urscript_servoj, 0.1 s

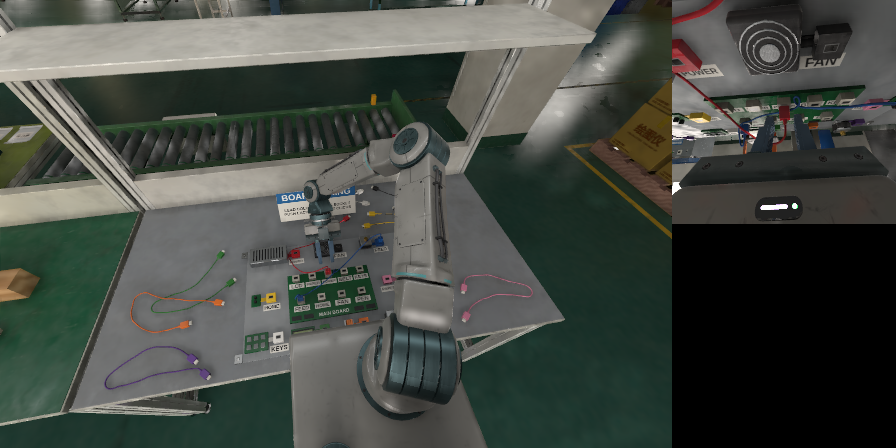R joints 21 67 45 100 -31 74 -140, 418 103 67, -67 -1 -74, 2 -100 0, 27. Torso joints 598. Base. Camera -2 139 802, 60 -10 -79, -16 -99 0
servoj([0.3608, 1.1762, 0.7924, 1.7378, -0.5377, 1.2851, -2.4509])
rq_move(191)
set_torso([0.598])
set_base([0.000, 0.000, 0.0000])

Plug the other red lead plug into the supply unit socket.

servoj([0.4052, 1.0882, 0.8192, 1.8106, -0.5289, 1.1963, -2.3976])
set_base([0.000, 0.000, -0.0003])
